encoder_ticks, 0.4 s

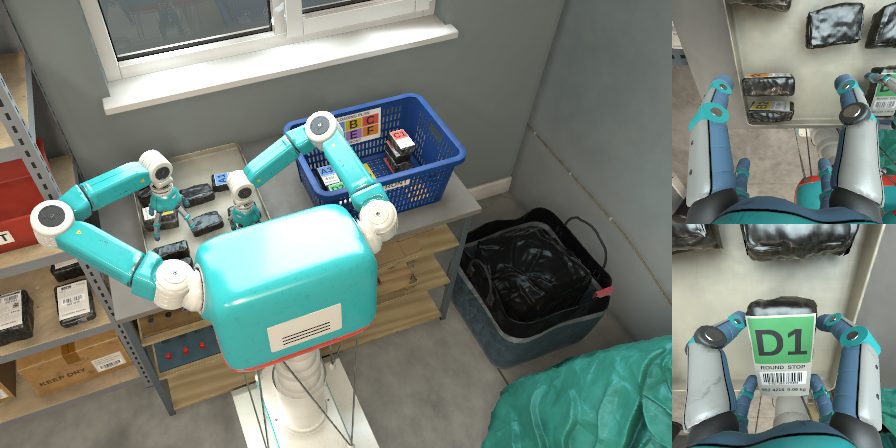R joints 112 22 -99 100 -75 63 50, 368 22 63, 1 0 -100, -71 -70 0, 95, tips 0 -56 124, 52 0 123, 0 52 123, -55 0 123. L joints 104 75 -80 123 -69 87 24, 378 236 202, 1 1 -100, 69 -72 0, 126, tips 0 73 123, 73 0 123, 0 -73 123, -73 0 123. Torso joints 336. Base. Camera -848 212 1447, 62 -25 -75, -37 -93 0
3324,2296,918,3186,1193,2762,2615,95,0,-56,124,52,0,123,0,52,123,-55,0,123,3233,2896,1142,3452,1257,3033,2317,126,0,73,123,73,0,123,0,-73,123,-73,0,123,336,0,0,2048

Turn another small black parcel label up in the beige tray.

3391,2480,972,3287,1282,2843,2542,80,0,-45,125,33,0,122,-1,30,121,-31,0,122,3241,2780,1137,3370,1244,3031,2360,126,0,72,123,73,0,123,0,-72,123,-73,0,123,336,0,0,2048
